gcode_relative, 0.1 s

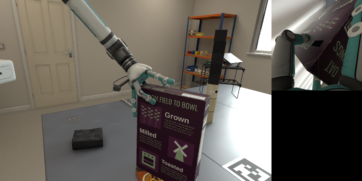R 701 303 395, 73 -26 -64, 34 94 0, 60, tips 0 -38 146, 106 -34 135, 22 31 146, -22 31 146, -98 -32 141. Camera 773 -269 607, -25 92 -31, 96 27 2

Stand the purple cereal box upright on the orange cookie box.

G91 G1 X0.0 Y0.0 Z0.0 A0.0 B0.0 C0.0 S45.0
